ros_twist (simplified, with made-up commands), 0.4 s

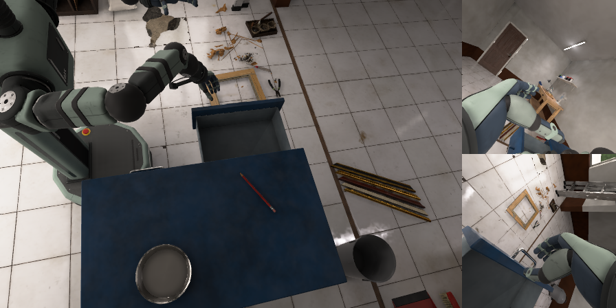R 594 -86 877, 37 -44 -82, 32 89 -33, 31, tips 13 18 105, 18 61 105, 4 61 105, -11 63 102. L 513 66 1137, 38 -92 11, -91 -39 -12, 81, tips 13 10 103, 18 -89 104, 3 -89 105, -11 -90 102. Camera 460 -681 1727, 17 37 -91, 98 -20 10

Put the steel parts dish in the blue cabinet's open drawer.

right_twist: {linear: {x: -0.116, y: -0.200, z: 0.041}, angular: {x: 0.32, y: -0.22, z: -0.57}}
right_gripper: {position: 0.031}
right_thumb: {thumb_x: 0.000, thumb_y: 0.000, thumb_z: 0.000}
right_index: {index_x: 0.000, index_y: 0.000, index_z: 0.000}
right_middle: {middle_x: 0.000, middle_y: 0.000, middle_z: 0.000}
right_ring: {ring_x: 0.000, ring_y: -0.003, ring_z: 0.000}
left_twist: {linear: {x: 0.001, y: -0.002, z: 0.000}, angular: {x: 0.00, y: 0.00, z: 0.00}}
left_gripper: {position: 0.081}
left_thumb: {thumb_x: 0.000, thumb_y: 0.000, thumb_z: 0.000}
left_index: {index_x: 0.000, index_y: 0.000, index_z: 0.000}
left_middle: {middle_x: 0.000, middle_y: 0.000, middle_z: 0.000}
left_ring: {ring_x: 0.000, ring_y: 0.000, ring_z: 0.000}
